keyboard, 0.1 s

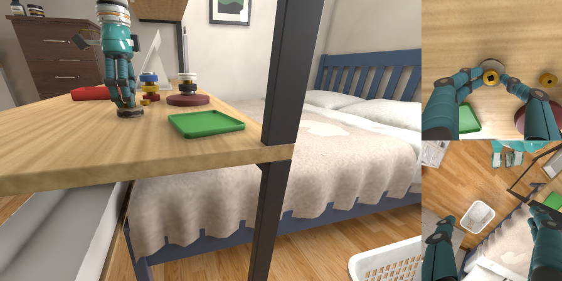R 270 -256 20, 0 100 0, -83 0 56, 126, tips 0 -75 146, 12 74 147, -12 74 147. L -195 69 413, -1 100 -1, -14 1 99, 29, tips 0 23 144, 12 -24 145, -12 -23 146. Base. Head 34 23. Camera 107, 0 39 92, 100 0 0

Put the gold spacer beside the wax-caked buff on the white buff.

L> z7 thumb 0 6 2 index 0 -4 2 middle 0 -4 1
